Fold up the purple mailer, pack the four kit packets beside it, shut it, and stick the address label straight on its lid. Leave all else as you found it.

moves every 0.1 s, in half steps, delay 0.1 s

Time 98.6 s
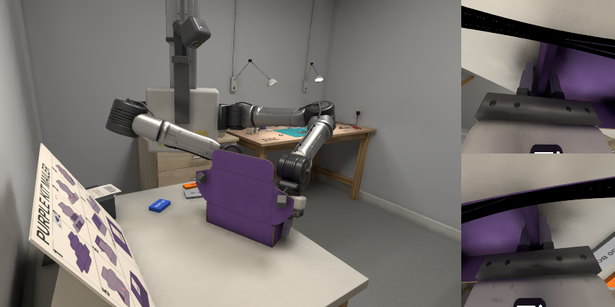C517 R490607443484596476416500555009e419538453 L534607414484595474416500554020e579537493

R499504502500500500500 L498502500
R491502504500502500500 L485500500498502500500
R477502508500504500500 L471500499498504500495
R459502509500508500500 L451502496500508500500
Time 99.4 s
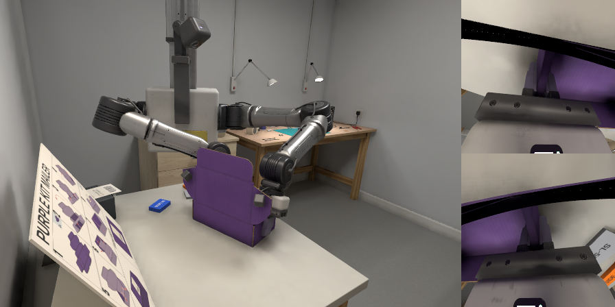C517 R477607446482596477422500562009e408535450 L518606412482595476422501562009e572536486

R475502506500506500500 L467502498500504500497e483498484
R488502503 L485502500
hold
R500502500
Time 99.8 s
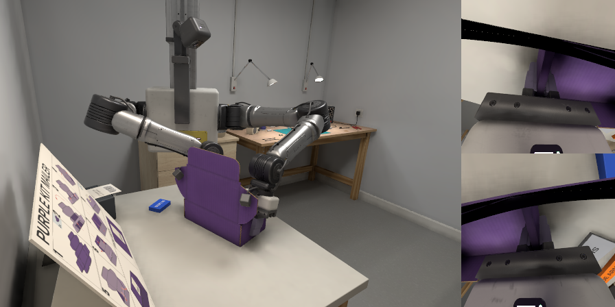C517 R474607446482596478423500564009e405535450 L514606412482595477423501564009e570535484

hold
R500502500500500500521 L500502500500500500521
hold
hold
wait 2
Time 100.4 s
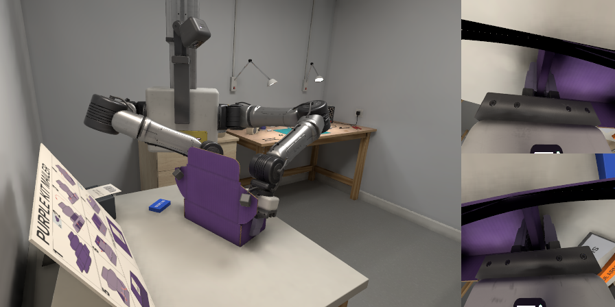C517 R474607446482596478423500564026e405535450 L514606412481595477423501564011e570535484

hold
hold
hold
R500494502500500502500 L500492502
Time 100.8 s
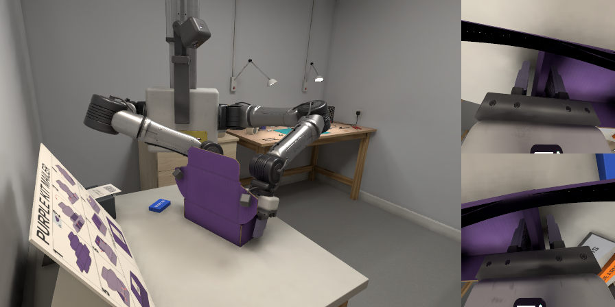C517 R474607446482596478423500564030e405535450 L514606412482595477423501564030e570535484

R509458510 L507458511
R516418521500500500520 L517420518500500500520
R518400530503500497500 L530400521501500498500e525454539
R512404540507500494500 L540404519507500494500e517454533
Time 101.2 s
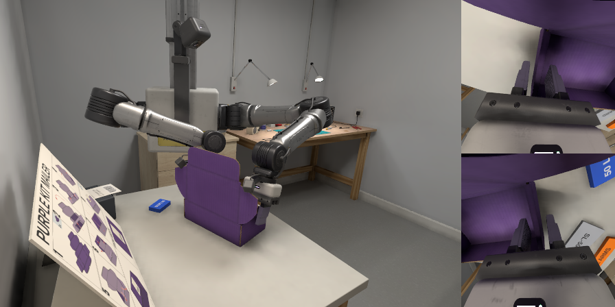C517 R476596449482596478423500564030e406530451 L516595415482595477423501564030e572532487

R502412555515500488500 L555412513517500487500e505458521
R495426561521500484500 L560428507523500484500e494464508
R493456539513500488500 L540456504515500488500
R498484515 L515486502507500494500
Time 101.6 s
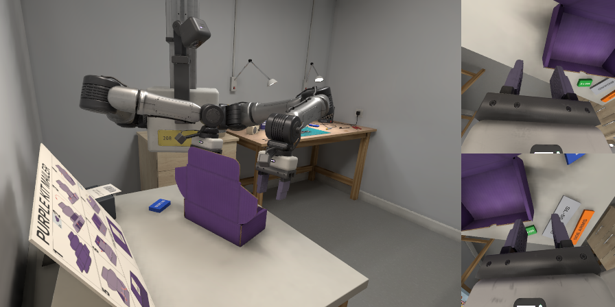C517 R476578460491599489423500564050e400521452 L527577417491599488423501564050e574522492

R501500504502500500500
hold
hold
hold
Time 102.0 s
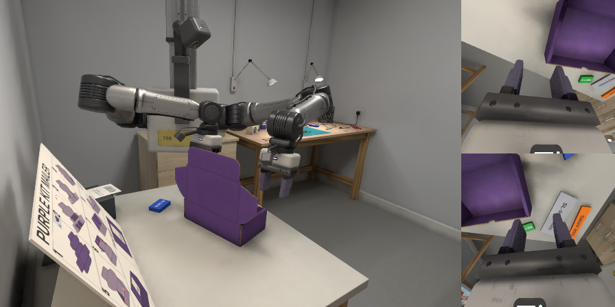C517 R476578461491599490423500564050e400521452 L528578417491599489423501564050e573522492

hold
hold
L500500498
R501500496 L501500498
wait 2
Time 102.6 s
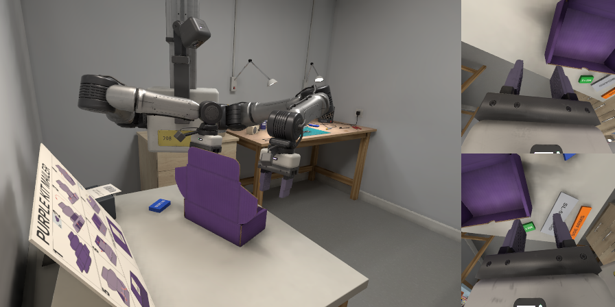C517 R476578460491599490423500564050e400521452 L528578417491599489423501564050e573522492

hold
R499500502 B499501500
B494509500
B488522501
B484533501
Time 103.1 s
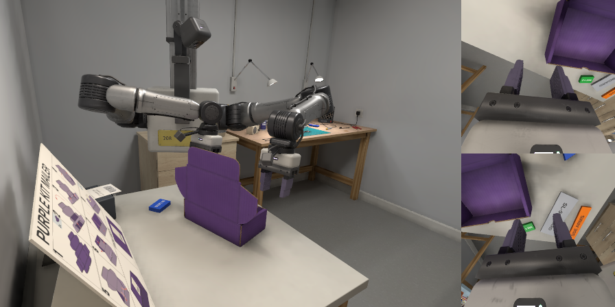C517 R476578461491599489423500564050e401521453 L528578418491599489423501564050e574522493

B484533501
B488523500
hold
hold
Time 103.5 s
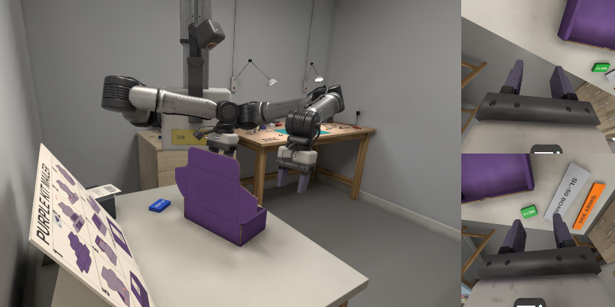C517 R490578470492599490423500564050e414521460 L542578426492599489423501564050e587522501

hold
L500500500
hold
hold
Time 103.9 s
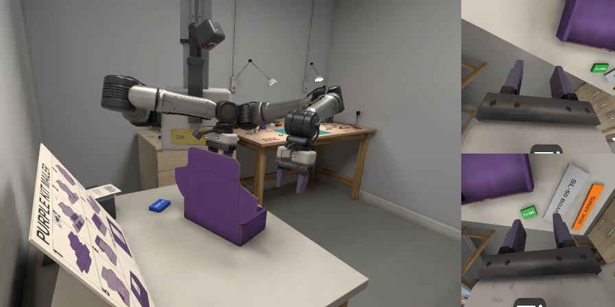C517 R489578469491599490423500564050e413521460 L541578425491599489423501564050e586522500

R500500498
hold
hold
R472468497 L463504524501508498500
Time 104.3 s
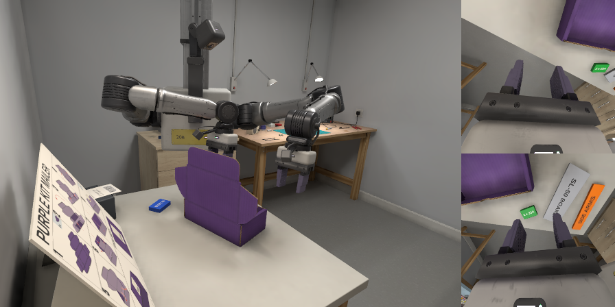C517 R489578469492599490423500564050e413521460 L541578425491599489423501564050e586522500

R442434492 L424510549503516497500
R425418488 L402512560503520497500
R425420490 L404514560503518497500e477482483
R430420491 L408512561503520495500e470478479
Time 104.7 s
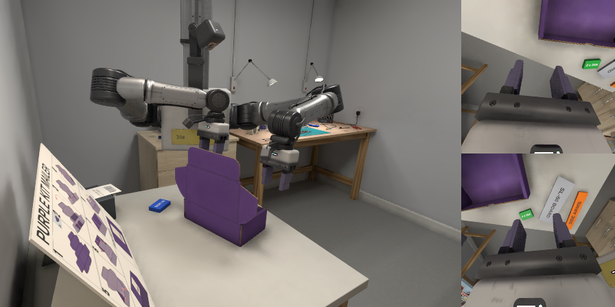C517 R477565467492599489423500564050e398513462 L526580435492599491430501572050e583520498

R429422489 L408510561503520497500e464480474
R429422489 L406512561503518497500
R429420489 L406512559503518497500
R429422489 L408514561503520497500
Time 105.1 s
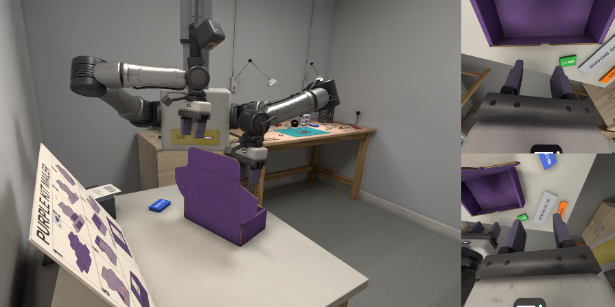C517 R463548465492599489423500564050e383507467 L507582448495600494441502580050e575516492

R429420489e435468535 L409516563505520497526e441486462
R429420489e436452549 L416522567505520497500e439486462
R429420489e439442559 L423530571503520495500
R430422491e444446562 L435542577503520497500
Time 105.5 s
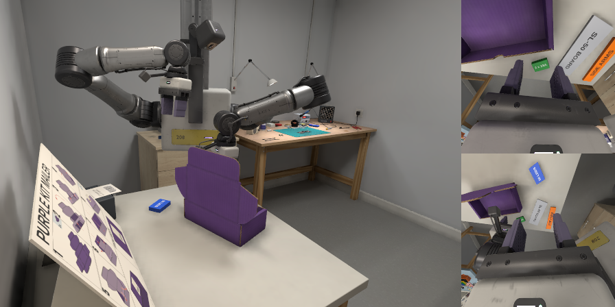C517 R450534463492599490423500564050e373501473 L490585460497600497451501587054e565514486

R430422491e449450565 L448552578503520497500
R429422489e455454565 L463552572503518497500
R433426490e463454565 L474546560503514497500
R457452494e478470545 L487528536502508500500
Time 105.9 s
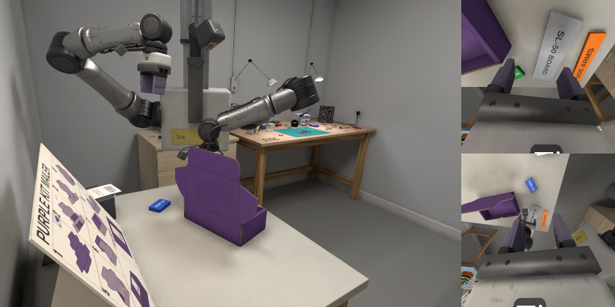C517 R435517461492599490423500564050e362491487 L479595475499600499464501593076e554515479

Re494488518
L502500501
R502500500
hold
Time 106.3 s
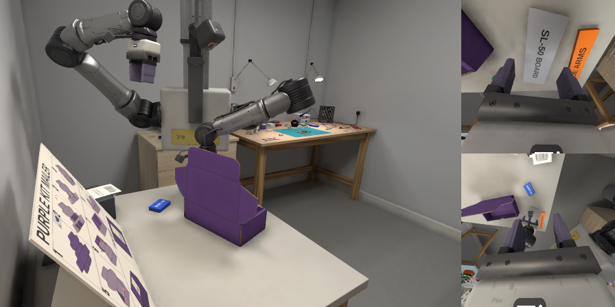C517 R429511461492599490423500564050e359487492 L477599480500600500468500595076e551517477

hold
L500500498
R501500498
hold
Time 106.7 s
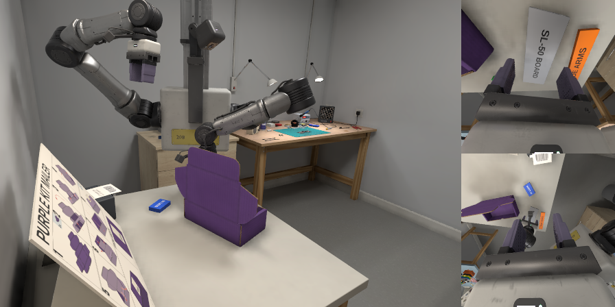C517 R429511460491599490423500564050e359487492 L477599480499600500468500595076e551517477

hold
hold
L500526500500502500497
L499552502
L499556504
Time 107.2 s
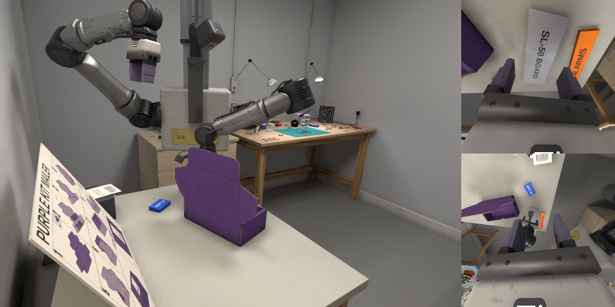C517 R429511460491599490423500564050e359487492 L477601480500600500468500595076e550518476

L500542502
L502522500
L500508500500500500497
hold
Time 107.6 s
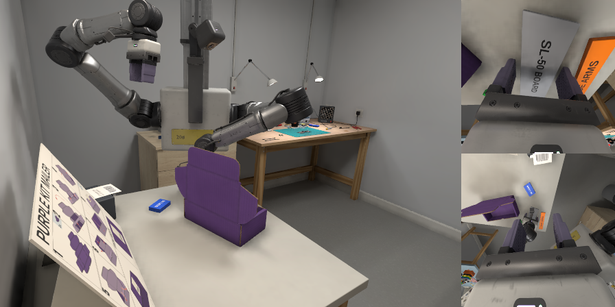C517 R429511460491599490423500564050e359487492 L477610480500600500468500595070e549525473

L500500500500500500497
hold
L500500500500500500497
hold
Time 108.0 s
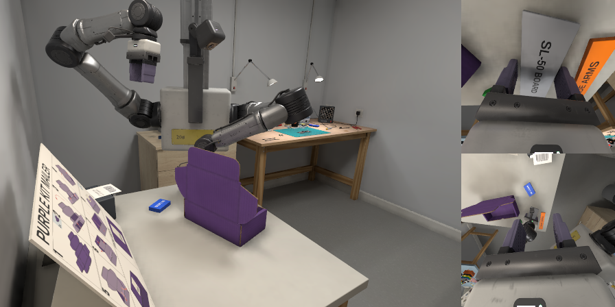C517 R429511460491599490423500564050e359487492 L477610480500600500469500595064e549525473

L500500500500500500497
hold
L500500500500500500497
hold
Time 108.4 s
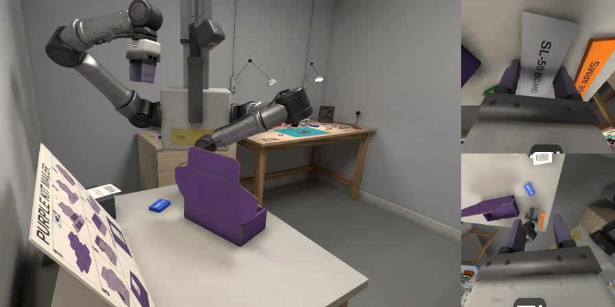C517 R429511460491599490423500564050e359487492 L477610480500600500469500595058e549525473

L500498500500500500497
hold
hold
hold
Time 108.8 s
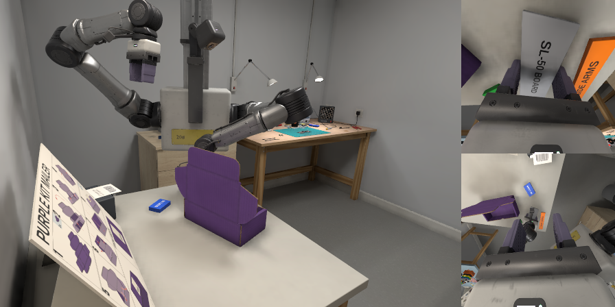C517 R429511460491599490423500564050e359487492 L477610480500600500469500595057e549525474

L500470498
L501438496
L505412486
L511408477500502500500e525444533
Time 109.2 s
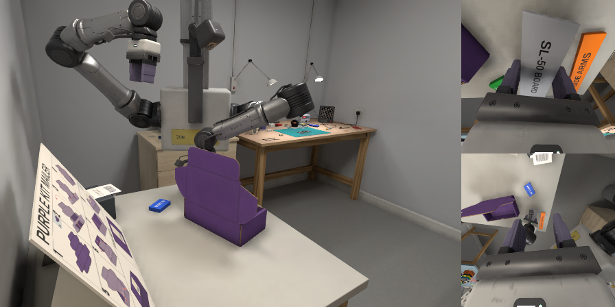C517 R429511460491599490423500564050e359487492 L477599479499600500469500595057e552518477

L514428465500516500500
L516458457500530500500
L518480450502538500500
L521490445501540498500
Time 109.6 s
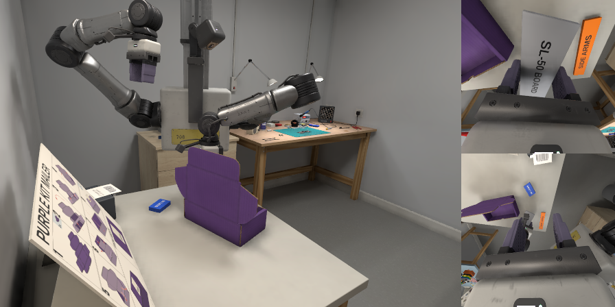C517 R429511460491599490423500564050e359487492 L480588472499600500482500598057e556513481

L523498438500540498500
L524502434498540500500
L526504433500540500500e512520499
L526504433500540500500e508516498
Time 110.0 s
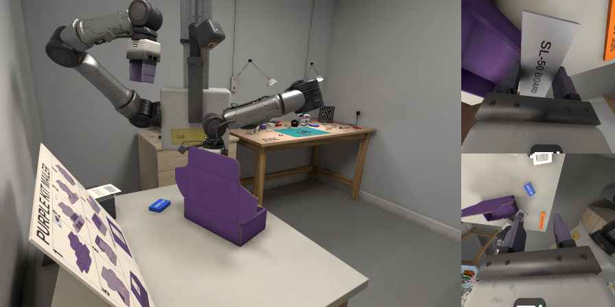C517 R429511460491599490423500564050e359487492 L485588459500600500511500599057e560518481

L524504432500540500500
L524504432498540500500
L524504434498540500500
L526504433500540500500
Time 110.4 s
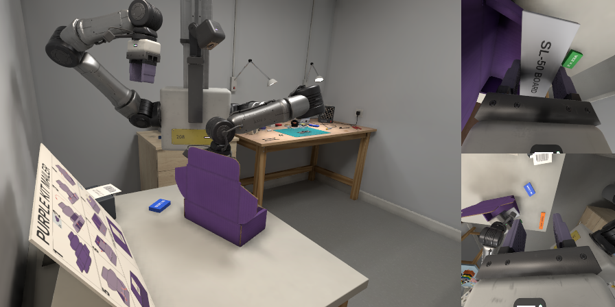C517 R429511460491599490423500564050e359487492 L490588445500600500539500592057e561522480

L526502431500540500500e494518491
L523502436500538500500e492514492
L515502461498524500500e495508495
hold
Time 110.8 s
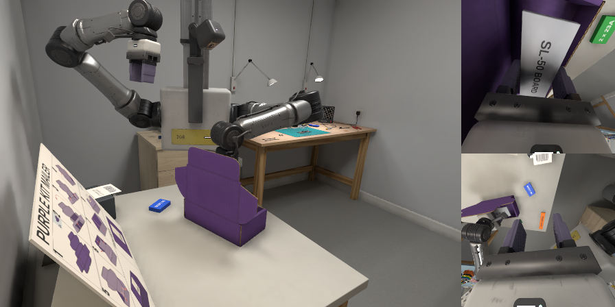C517 R429511460491599489423500564050e359487492 L495589431500600501564500577057e560527478

hold
hold
L500536498
L500570500
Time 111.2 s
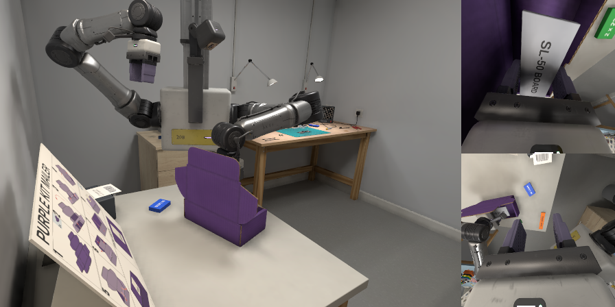C517 R429511460491599490423500564050e359487492 L495589431500600500564500577057e560527478

L499582502
L498568500e494528491
L500554498
L502540500500500500515
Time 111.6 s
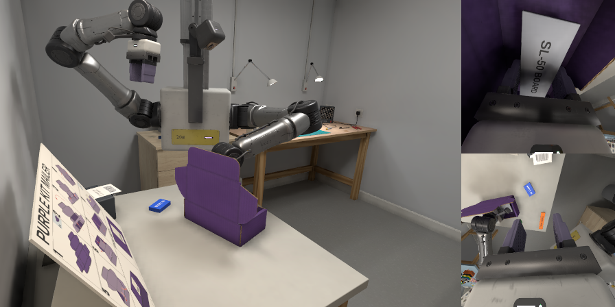C517 R429511460491599490423500564050e359487492 L495606431500600500564500577057e559535475

L500522502
hold
hold
hold
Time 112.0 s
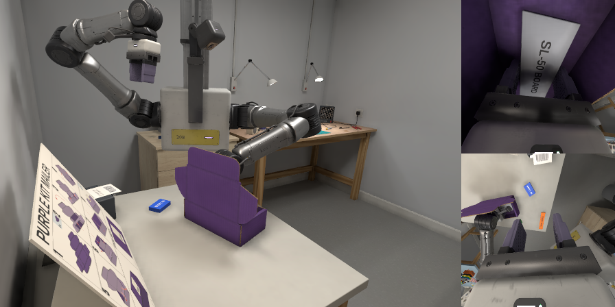C517 R429511460491599490423500564050e359487492 L495609431500600500564500577069e559537475

hold
hold
hold
L500456500
L498412500
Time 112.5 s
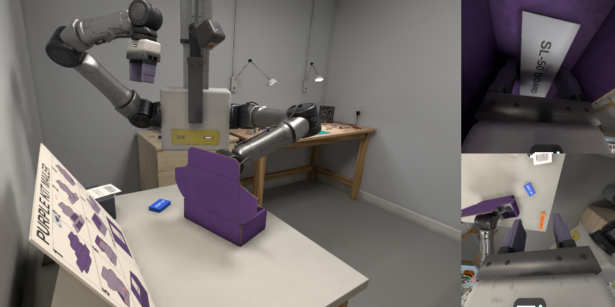C517 R429511460491599490423500564050e359487492 L495606431500600500564500577072e559536476

L495392505e503440514
L487404516500504500500
L470432537500516500500
L455464557502530500500
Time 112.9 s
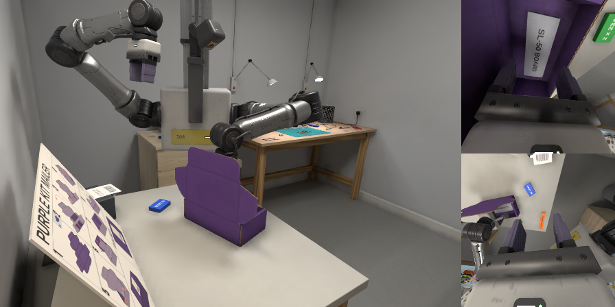C517 R429511460491599489423500564050e359487492 L492587435500600500567501574072e560525478

L442488573502536500500
L436496579500538500500e473484492
L434500581500538500500e466482490
L434500579500538500500
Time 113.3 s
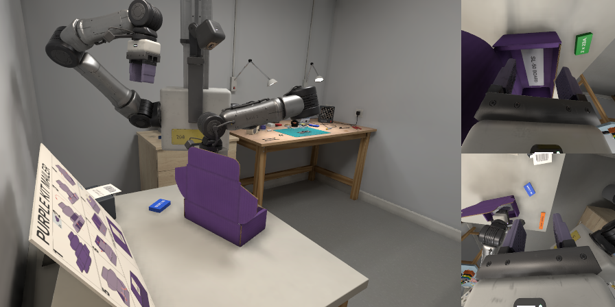C517 R429511460491599490423500564050e359487492 L479585451500600500585500553072e555522477

L430500572500538500500
L426500565500538500500
L419500554502538500500
L414502543502538500500e420500477
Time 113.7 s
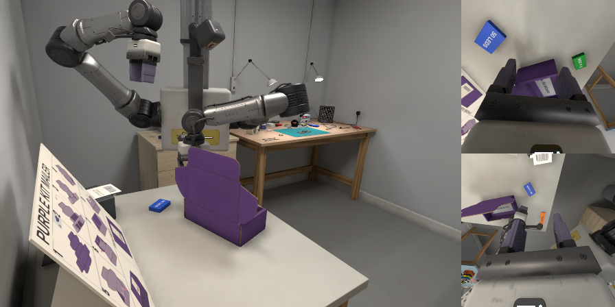C517 R429511460491599490423500564050e359487492 L466585463500600499595500531072e547521474

L409504525500536502500e412504479
L411506508500536502497e415508483
L425514488500538500500
L445526471500538500500
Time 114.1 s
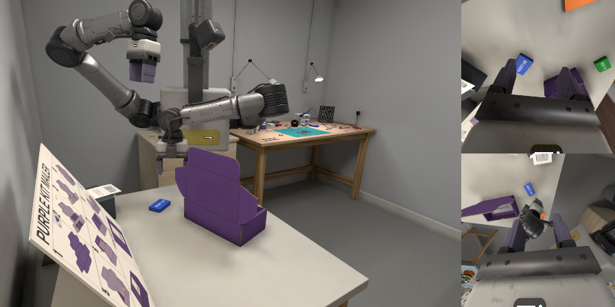C517 R429511460491599490423500564050e359487492 L446586467501600500600499501072e526523469

L470538454500538500500
L487546441500536502497
L500548436500532502500
L505544441498528500497e499532494
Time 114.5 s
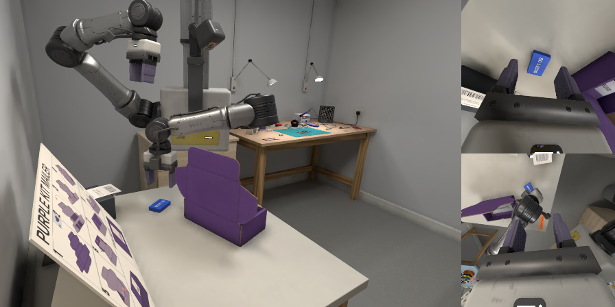C517 R429511460491599490423500564050e359487492 L442595456500600501597500475066e521532466

L507528463498518500500
L503510487498506500497
hold
hold
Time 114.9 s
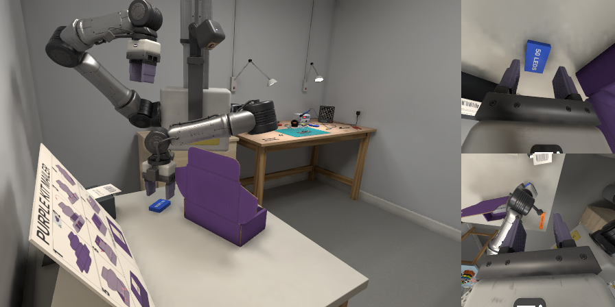C517 R429511460491599490423500564050e359487492 L443599451500600500595500468060e521535466

L500498500
hold
L500498500
L500498500
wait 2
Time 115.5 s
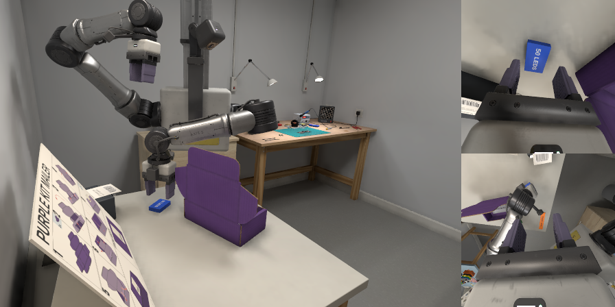C517 R429511460491599490423500564050e359487492 L443599451500600500595500468060e521534466

hold
Le495480503
Le482444511
Le468416519
L500498500e461412525
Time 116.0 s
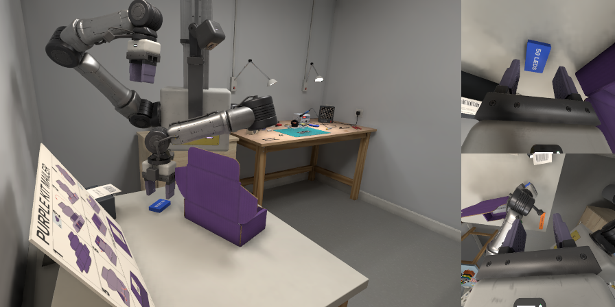C517 R429511460491599490423500564050e359487492 L443599451500600500595500468060e517524468

Le456418528
Le450426531
Le445430535
Le444438537
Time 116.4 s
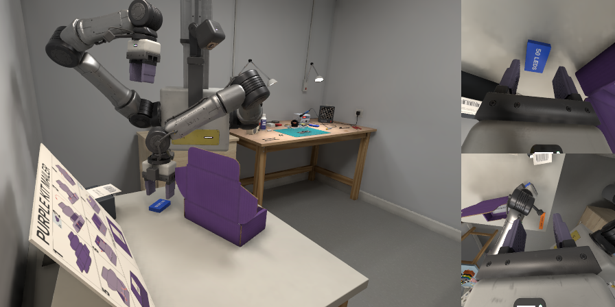C517 R429511460491599490423500564050e359487492 L443599451500600500595500468060e507508475

Le442446540
Le440454540
Le440460540
Le442468538
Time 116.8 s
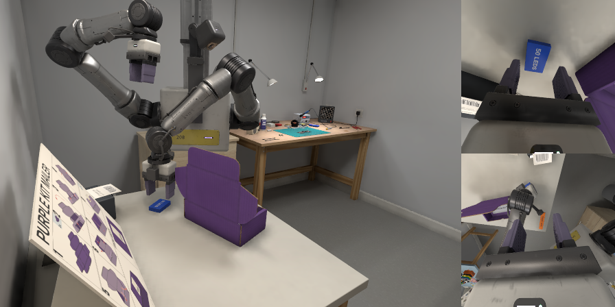C517 R429511460491599490423500564050e359487492 L443598451500600500595500468060e495498483

Le447476534
hold
L502500500e488496509
hold
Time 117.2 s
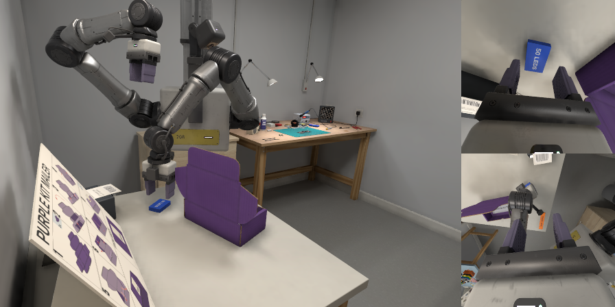C517 R429511460491599490423500564050e359487492 L443598451500600500595500468060e488495488

hold
hold
L497526503500502500497e504520483
L493552506500504500500e506540467
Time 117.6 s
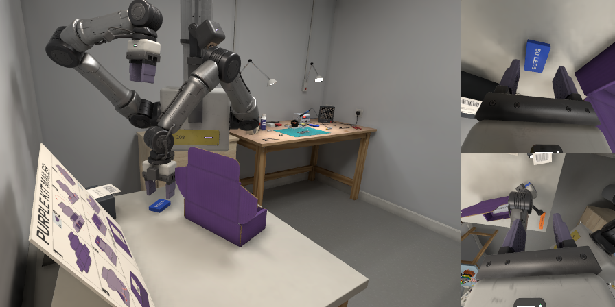C517 R429511460491599490423500564050e359487492 L443599451500600499595500468060e488496487

L495558505502504500500e508548465
L498542500500502500500e510536475
L500522500500500500497
hold
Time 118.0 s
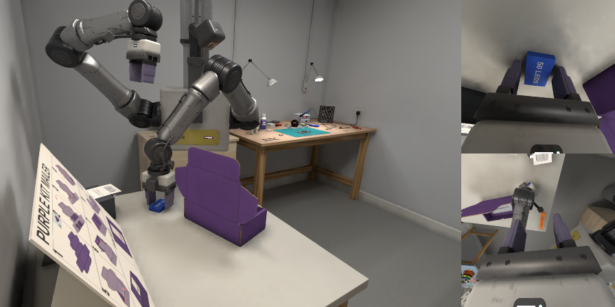C517 R429511460491599490423500564050e359487492 L442609452500600500594500465057e490503482

hold
L500500500500500500497
hold
L500500500500500500497
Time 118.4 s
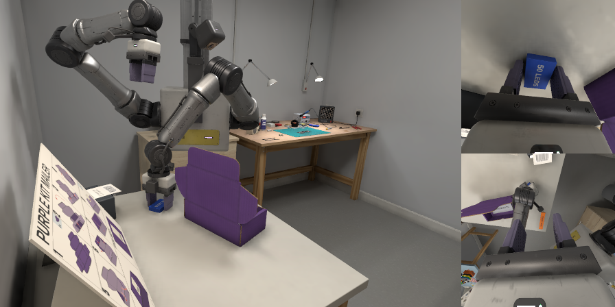C517 R429511460491599490423500564050e359487492 L442609452500600500594500466051e490504481

hold
L500500500500500500497
hold
L500500500500500500497
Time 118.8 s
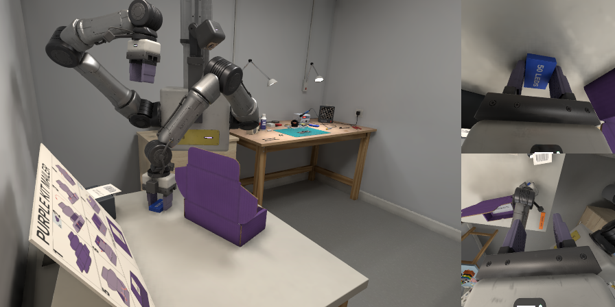C517 R429511460491599490423500564050e359487492 L442609452500600500594500466045e490504481

hold
L500500500500500500497
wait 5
L500502500
hold
hold
L500474500e522490498
